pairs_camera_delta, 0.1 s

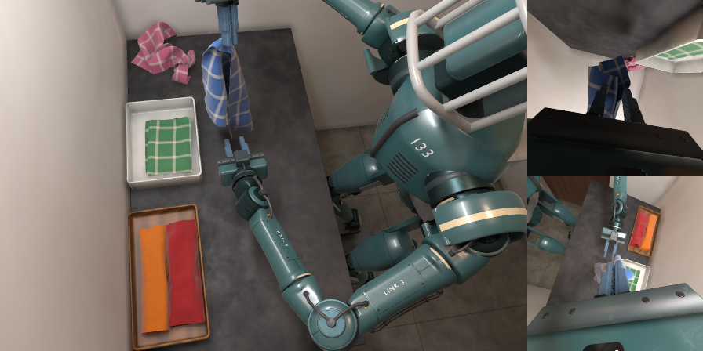R -66 -267 796, 4 84 55, -75 38 -54, 3. L -73 -81 1031, -24 -69 68, -97 18 -16, 27. Camera 1063, 6 -42 -91

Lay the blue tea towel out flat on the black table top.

R: position x=+0 y=+0 z=+0 grip=+3 | L: position x=-3 y=-7 z=+4 rotation rx=+0.0 ry=-0.1 rz=+0.0
